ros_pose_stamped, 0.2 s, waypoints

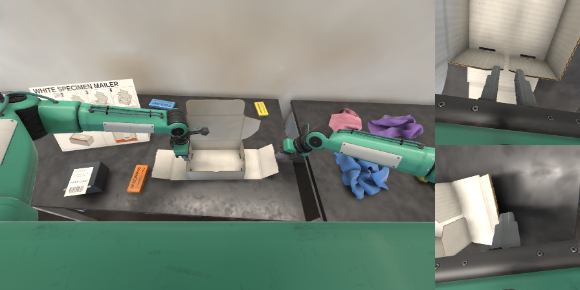R 510 -269 854, 16 41 -90, 0 -91 -42, 0. L 498 133 882, 0 -1 -100, -100 -1 0, 23. Base. Head 0 55. Camera 124 -2 1498, 57 0 -82, 0 -100 0
right_pose: {position: {x: 0.5099, y: -0.2692, z: 0.8544}, orientation: {x: -0.974, y: 0.015, z: -0.078, w: 0.213}}
right_gripper: {position: 0.0000}
left_pose: {position: {x: 0.4984, y: 0.1327, z: 0.8818}, orientation: {x: 0.712, y: -0.702, z: 0.003, w: 0.002}}
left_gripper: {position: 0.0233}
base: {forward: 0.0000, left: 0.0000, turn_left: 0.000}
head: {pan: 0.001, tilt: 0.961}

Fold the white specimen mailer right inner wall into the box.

right_pose: {position: {x: 0.5115, y: -0.2516, z: 0.8670}, orientation: {x: -0.967, y: 0.019, z: -0.090, w: 0.239}}
left_pose: {position: {x: 0.4981, y: 0.1332, z: 0.8720}, orientation: {x: 0.712, y: -0.702, z: 0.001, w: 0.002}}
left_gripper: {position: 0.0253}
base: {forward: 0.0001, left: 0.0000, turn_left: 0.000}
head: {pan: 0.003, tilt: 0.960}
